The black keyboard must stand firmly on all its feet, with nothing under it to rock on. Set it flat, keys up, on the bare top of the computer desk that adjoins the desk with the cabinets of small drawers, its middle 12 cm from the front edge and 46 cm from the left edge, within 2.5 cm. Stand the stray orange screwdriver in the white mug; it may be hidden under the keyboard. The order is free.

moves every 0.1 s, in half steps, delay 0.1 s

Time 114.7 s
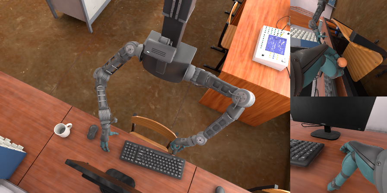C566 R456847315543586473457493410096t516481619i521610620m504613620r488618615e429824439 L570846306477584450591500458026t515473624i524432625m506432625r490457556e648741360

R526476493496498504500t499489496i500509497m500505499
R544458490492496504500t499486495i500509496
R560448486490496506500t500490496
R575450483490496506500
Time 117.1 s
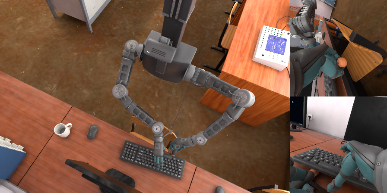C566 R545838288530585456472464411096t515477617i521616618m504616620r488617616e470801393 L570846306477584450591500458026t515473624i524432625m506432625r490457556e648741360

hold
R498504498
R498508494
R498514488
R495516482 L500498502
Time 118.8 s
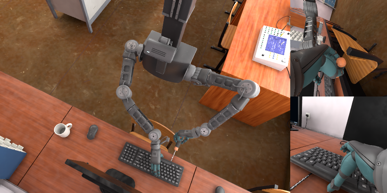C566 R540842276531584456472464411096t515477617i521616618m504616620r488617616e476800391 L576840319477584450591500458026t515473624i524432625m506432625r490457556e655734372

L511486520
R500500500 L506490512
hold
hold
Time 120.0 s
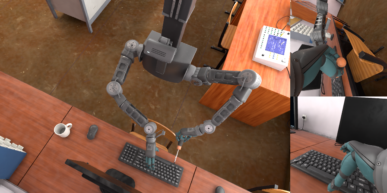C566 R529830286531584456468465412096t515478617i521616618m504616620r488617616e460793394 L576824317478586454596510472025t515473624i524432625m506432625r490457556e653725381

R422460569504506496500e410484547 L487450466517470517500
R420468569506506496500e412486555 L487456468517470515500
R416478569506506496500 L487458470515472515500
R414482567504508496500 L487462472515472517500
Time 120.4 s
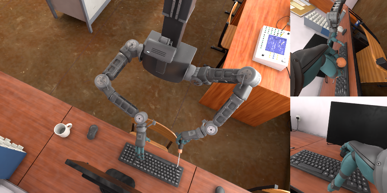C566 R513822301531585457463469412096t515478617i521616618m504616620r488617616e441789403 L573814311477589461597523496025t515473624i524432625m506432625r490457556e651721383

R414484567504508494500 L487462474517470517500
R414486569506506494500 L487464474517470515500
R414488569506506496500 L487464472517472515500
R414488567504506496500 L487464472517472517500
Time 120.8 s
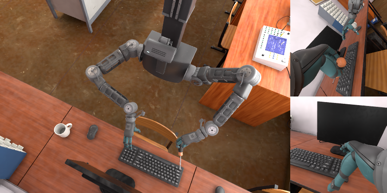C566 R494818316532584457457473414096t515478617i521616618m504616620r488617616e424787419 L570806305474591466592534520025t515473624i524432625m506432625r490457556e650720384

R414488567504506496500 L489464472515470517500
R416490569504506496500 L489462472515470515500
R416492569504508496500 L487464472517472515500
R414496569506508496500 L485466473517472515500e494496498
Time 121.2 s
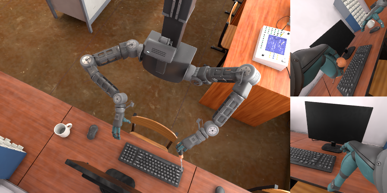C566 R476816331533584458452476415096t515478617i521616618m504616620r488617616e413785439 L567798299470591471580540544025t515473624i524432625m506432625r490457556e648719384

R414496569506506494500 L485466471517470515500
R417498571504506494500 L487466468515470515500
R417500571504506496500 L485470469515472517500
R417500571504506496500 L485472467517472517500
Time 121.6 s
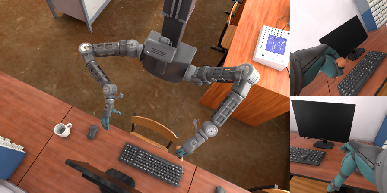C566 R458815346534584458447480417096t515478617i521616618m504616620r488617616e407782462 L564791293465591476564542565025t515473624i524432625m506432625r490457556e645717383

R416498569504508496500 L485472465517470515500
R416498569504508496500 L483474465517470515500
R416500569504506496500 L483476463517470515500
R417500571504506496500 L483478463515472515500
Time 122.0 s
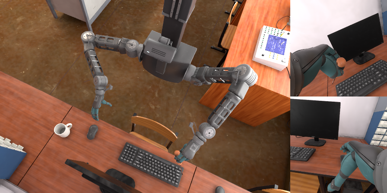C566 R440815362534584458442484420096t515478617i521616618m504616620r488617616e409779486 L560785285459589479542539582025t515473624i524432625m506432625r490457556e641715381

R416498569504508496500 L483480463515472515500
R424498563504506496500 L483482461517470517500e485506475
R434498554504506496500 L481482461517470515500e493514470
R451500540504504496500 L483482461515472515500e501522468
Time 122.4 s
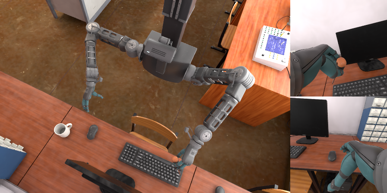C566 R423814376535584459438488422096t515478617i521616618m504616620r488617616e416776505 L555782277453586480519531593025t515473624i524432625m506432625r490457556e635714376

R471500525502502498500 L485482465513476514500e501522470
R486500511 L489488474510482510500e501518476
L493492484506488506500e499510486
L498496492
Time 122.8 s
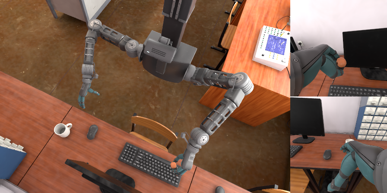C566 R417814381535584459437489423096t515478617i521616618m504616620r488617616e419774511 L552779271449584480501523597025t515473624i524432625m506432625r490457556e635719370

hold
hold
hold
B500500495
B500500487
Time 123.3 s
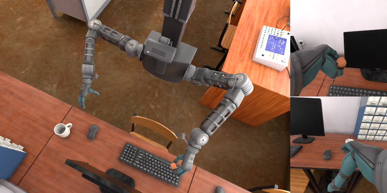C566 R417814381535584459437489423096t515478617i521616618m504616620r488617616e419774511 L552778270449584480500523597025t515473624i524432625m506432625r490457556e635719369

B500500477
B500500468
Lt504468488m499517493 B500500459
B500500451
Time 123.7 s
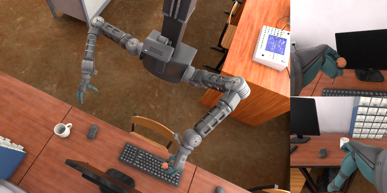C566 R412814391532584457431489428096t515478617i521616618m504616620r488617616e423774518 L538778270448584484507523597025t515473624i524432625m506432625r490457556e630719364

B500500444
B500500437
B500500431
B500500427
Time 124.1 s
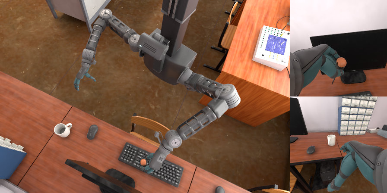C566 R404814416524584452420489442096t515478617i521616618m504616620r488617616e436774538 L507778275446584493524523594026t515473624i524432625m506432625r490457556e615719352

B500500423
B500500420
B500500418
B500500418
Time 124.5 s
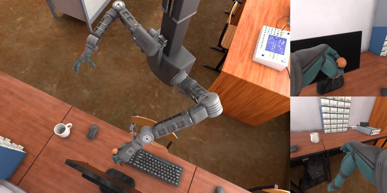C566 R400814450512584447408489462096t515478617i521616618m504616620r488617616e459774562 L467778289446584506545523586026t515473624i524432625m506432625r490457556e590719339

B500500418
B500500420
B500500423
B500500427
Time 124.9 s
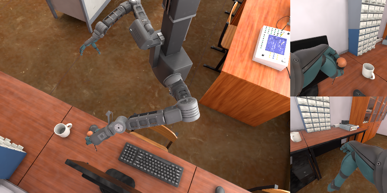C566 R404814487499584446402489485096t515478617i521616618m504616620r488617616e488774580 L431778314449584519565523573026t515473624i524432625m506432625r490457556e562719333

B500500432
B500500438
B500500445
B500500452
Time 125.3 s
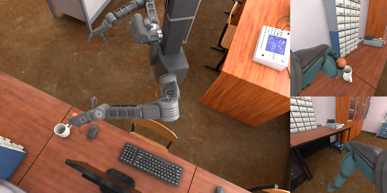C566 R414814514488584447401489505096t515478617i521616618m504616620r488617616e516774590 L406778340454584529578523558026t515473624i524432625m506432625r490457556e538719332

B500500460
B500500468
B500500478
B500500488
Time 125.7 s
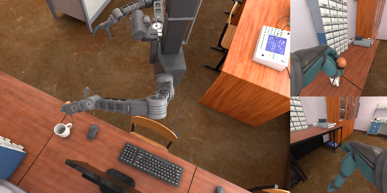C566 R422814529482584449402489516096t515478617i521616618m504616620r488617616e534774593 L395778357457584534584523549026t515473624i524432625m506432625r490457556e523719335

hold
hold
L490500496 B500500500
L476502491498500498500t502472490i498515495m500514494e478518491
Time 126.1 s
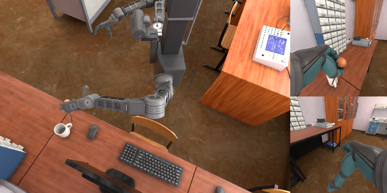C566 R423814531482584449402489517096t515478617i521616618m504616620r488617616e537774593 L393778358457584534585523548026t515473624i524432625m506432625r490457556e521719335

L451506482t501476492i498513496m500512495e459540479
L433506472496502498500t501478493i498512497m500511496e443556474
L423508467496502496500t501480494i498511497m500510496e435562480
L423514465496500496500t501481495i499510498m500509497e432554496
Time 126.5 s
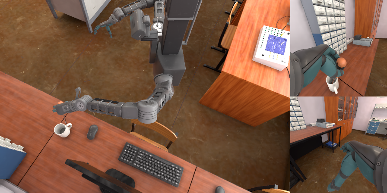C566 R423814531482584449402489517096t515478617i521616618m504616620r488617616e537775593 L382780354459585533585523547026t515473624i524432625m506432625r490457556e512727332

L439534468496500498500t501482495
L459550473t501482495i499509498
L479562477498500500500t501483495m500508497
L491566480
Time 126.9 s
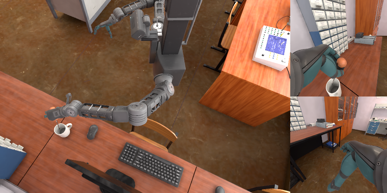C566 R423814531482584449402489517096t515478617i521616618m504616620r488617616e537775593 L370788348461587531586522546026t515474624i524433625m506432625r490457556e500736332

L497568484
L497568486
L500560488498500502500e488520496
L500552492496500500500e492524492
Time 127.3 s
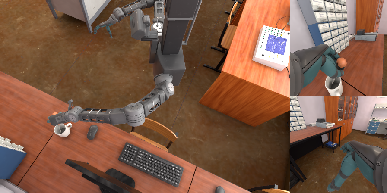C566 R423814531482584449402489517096t515478617i521616618m504616620r488617616e537775593 L370803344461587530586522546027t515474624i524433625m507432625r490457556e497740332

L500538500492498500500e492516496
L498526508490498502500e492508500
L500518512488500502500e496508498
L500510510490500500500e498510496
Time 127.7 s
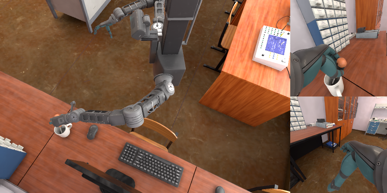C566 R423814531482584449402489517096t515478617i521616618m504616620r488617616e537774593 L370811345460588525586526545027t515474624i524433625m507432625r490457556e495744331

L500502506494500500500
L500500502
hold
hold
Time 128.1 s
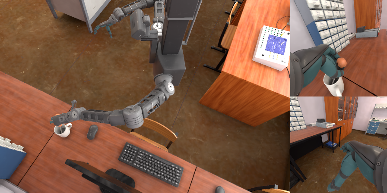C566 R423814531482584449402489517096t515478617i521616618m504616620r488617616e537774593 L370812346460589522586528544027t515474624i524433625m507432625r490457556e495745330

Lt501488497i499506498m500506498
L500496498t500496499i500502499m500502499
Lt500501500i500499500m500499500
L502496500t500503500i500497500m500497500
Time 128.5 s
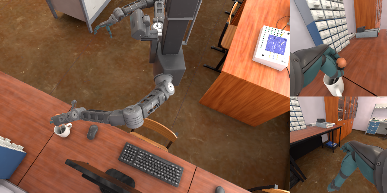C566 R423814531482584449402489517096t515478617i521616618m504616620r488617616e537774593 L370811346460589522586528544028t515475624i524432625m507432625r490457556e495745330

L504490500t500504500i500495500m500495500
L508480496t500516500i500483500m500484500r500502504
L514462491t500523500i500477500m500477500r500501505
L522442489t500519500i499482500r500501505
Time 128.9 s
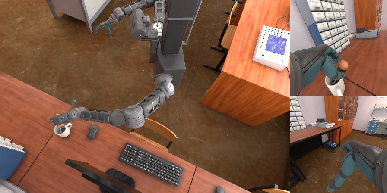C566 R423814531482584449402489517096t515478617i521616618m504616620r488617616e537774593 L371808345460589522586528544050t515485625i524420626m507421625r490458558e496744330

L528422487r500501505
L531412485r500501505
L529418485r500501504
L524432487
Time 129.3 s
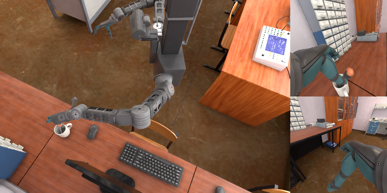C566 R423814531482584449402489517096t515478617i521616618m504616620r488617616e537774593 L377791342459589522585528544078t515500624i524407625m507406625r490459565e504737328

L516452493
L510470498
L504488498
hold
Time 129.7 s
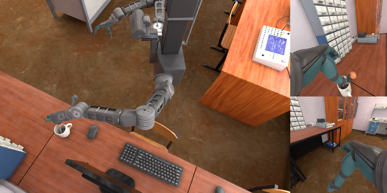C566 R423814531482584449402489517096t515478617i521616618m504616620r488617616e537774593 L380782341460589522585528544078t515500624i524407625m507406625r490460566e510735326

L500500500
hold
L502500500
L510506496502500498500
L520512489
L539522479502502496500e533522471
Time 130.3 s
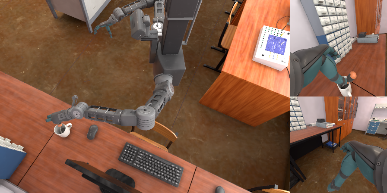C566 R423814531482584449402489517096t515478617i521616618m504616620r488617616e537774593 L381782340460589522586527544078t515500624i524407625m507406625r490460566e511735326

L557532470502502494500e551532460
L573542461502502492500e560540456
L581546459502502490500e570550453
L583550459502502490500
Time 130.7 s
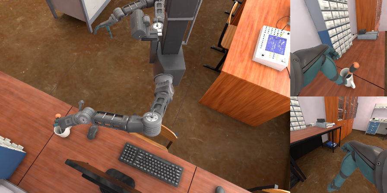C566 R423814531482584449402489517096t515478617i521616618m504616620r488617616e537774593 L392788334464590523587524544078t515500624i524407625m507406625r490460566e521741318

L581548461504502492500
L569540467504502492500
L555532474
L547528474500500494500
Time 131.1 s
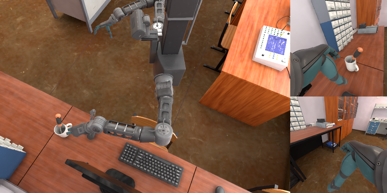C566 R423814531482584449402489517096t515478617i521616618m504616620r488617616e537774593 L409798326470592526589517543078t515500624i523407625m507406625r490460566e536757309

Re498500500 L543528478502502494500e522652489
L543528482502502494500e512658504
L547530478502500494500e516624513
L549530474502500494500e521590517
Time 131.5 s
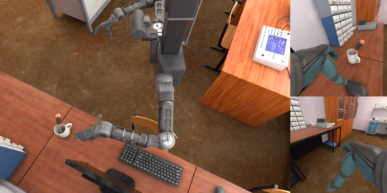C566 R423815531482584449402490517096t515478617i521616618m504616620r488617616e537774593 L419804321473592527590514542078t515500624i523407625m507406625r490460566e541787307

L561536468502502492500
L575542461502502492500
L577544461502500492500
L569540465502500492500
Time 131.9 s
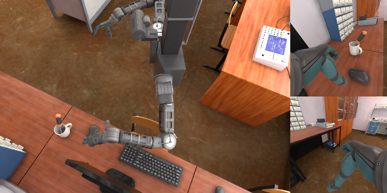C566 R423814531482584449402489517096t515478617i521616618m504616620r488617616e537774593 L432811314477593528590509542078t515500624i523407625m507406625r490460566e548807312

L549528474502502494500
L529518485502502496500
L512508494
L502502498
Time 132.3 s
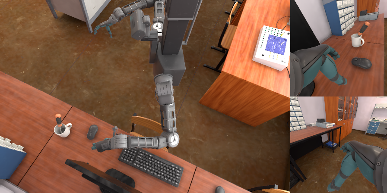C566 R423814531482584449402489517096t515478617i521616618m504616620r488617616e537774593 L444818309481594530591505541078t515500624i523407625m507406625r490460566e554816317

hold
hold
hold
L500500500
B500500505
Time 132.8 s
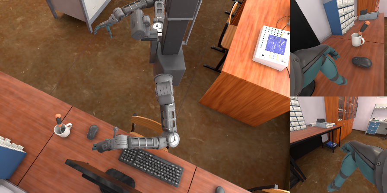C566 R423814531482584449402489517096t515478617i521616618m504616620r488617616e537774593 L444818309482594530591504541078t515500624i523407625m507406625r490460566e554816317

B500500514
B500500526
B500500537
B500500548
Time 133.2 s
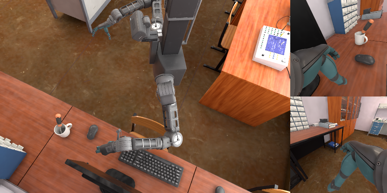C566 R419814524485584448401489512096t515478617i521616618m504616620r488617616e531774593 L452818303480594529589505546078t515500624i523407625m507406625r490460566e560816317

B500500557
B500500564
B500500570
B500500575
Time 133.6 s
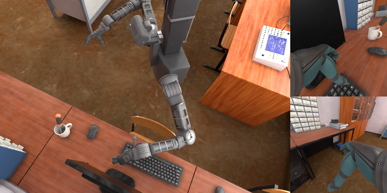C566 R408814500494584447401489494096t515478617i521616618m504616620r488617616e508774588 L479818289475594525579505561078t515500624i523407625m507406625r490460566e581816321

B500500578
B500500579
B500500579
B500500577
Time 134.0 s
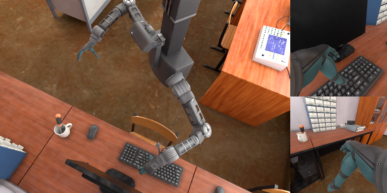C566 R401814466507584447405490471096t515478617i521616618m504616620r488617616e478774575 L519818277470594518563505578078t515500624i523407625m507406625r490460566e610816332

B500500574
B500500568
B500500561
B500500553
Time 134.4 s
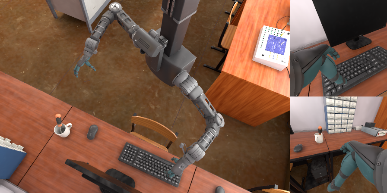C566 R401814434518584449413490452096t515478617i521616618m504616620r488617616e452774556 L556818274467594512545505589078t515500624i523407625m507406625r490460566e635816348

B500500544
B500500533
B500500522
B500500510
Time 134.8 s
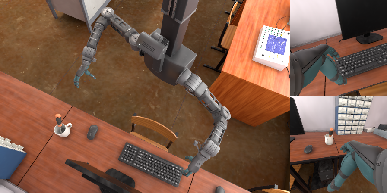C566 R404814416524584452420489442096t515478617i521616618m504616620r488617616e439774542 L578818277466594508534505594078t515500624i523407625m507406625r490460566e648816361

hold
hold
L502506494 B500500500
L505514486
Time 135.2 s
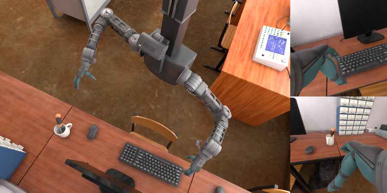C566 R404814415524584452420489441096t515478617i521616618m504616620r488617616e437774540 L579818277466594507533505594078t515500624i523407625m507406625r490460566e649816363

L509526474500498500500
L511538462
L514552447500498500500
L518560437
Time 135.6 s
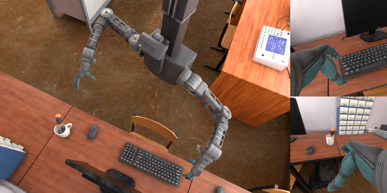C566 R404814415524584452420489441096t515478617i521616618m504616620r488617616e437774540 L581825270466594507532504595078t515500624i523407625m507406625r490460566e649816362

L518564435500496500500
L516564439
L506560458
L495552476498498500500
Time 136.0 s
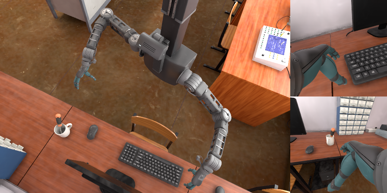C566 R404814415524584452420489441096t515478617i521616618m504616620r488617616e437774540 L585839257466594507530504595078t515500624i523407625m507406625r490460566e647813357

L486542495
L480530505e492518504
L476516509
L472506511
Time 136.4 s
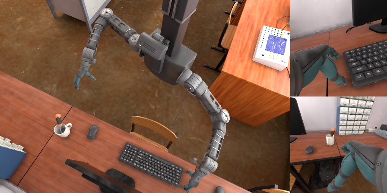C566 R404814415524584452420489441096t515478617i521616618m504616620r488617616e437774540 L582847256466594506529504595078t515500624i523407625m507406625r490460566e645816357

L465500515
L459500520500502500500
L449500524
L445500524500502500500
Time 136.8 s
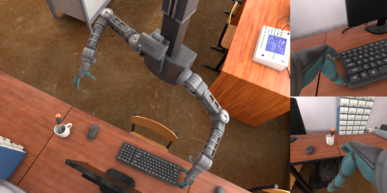C566 R404814415524584452420489441096t515478617i521616618m504616620r488617616e437775540 L574847260466594506530504595078t514500624i523407625m507406625r490460566e644816356

L443500524e488506492
L443498524500502500500e486508493
L443500526500504500500e486508491
L443500526e486508491
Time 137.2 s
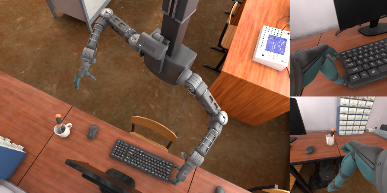C566 R404814415524584452420489441096t515478617i521616618m504616620r488617616e437774540 L562847265466594507531504595078t515500624i523407625m507406625r490460566e642817355

L443500524500502500500e482508489
L443500524500502500500i501500500e480508489
L445500524e480510489
L449500524500502500500e480512489
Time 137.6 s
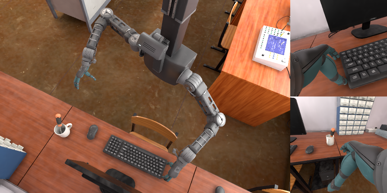C566 R404814415524584452420489441096t515478617i521616618m504616620r488617616e437774540 L550847270467594507533504594078t515500624i524407625m507406625r490460566e639819353

L461500517
L476498511500502500500
L490498504
hold
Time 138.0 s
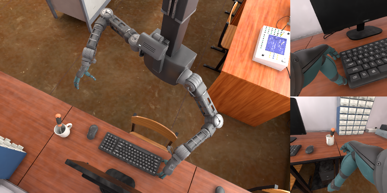C566 R404814415524584452420489441096t515478617i521616618m504616620r488617616e437775540 L542847274467594508534504594078t515500624i524407625m507406625r490460566e635821351

hold
hold
L508492498
L520482495
L534460497
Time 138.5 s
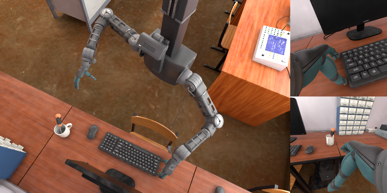C566 R404814415524584452420489441096t515478617i521616618m504616620r488617616e437775540 L543846273467594508534504594078t515500624i524407625m507406625r490460566e635820351

L546438500e528472505
L548420508e530470507
L545412516e528472507
L539414521e522476507
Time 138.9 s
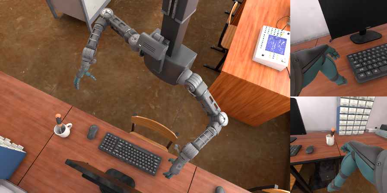C566 R404814415524584452420489441096t515478617i521616618m504616620r488617616e437775540 L553832274467594507534505594078t515500624i524407625m507406625r490460566e641815352

L535422519e514484505
L524444513e508490502
L516466509e506494500
L508484504
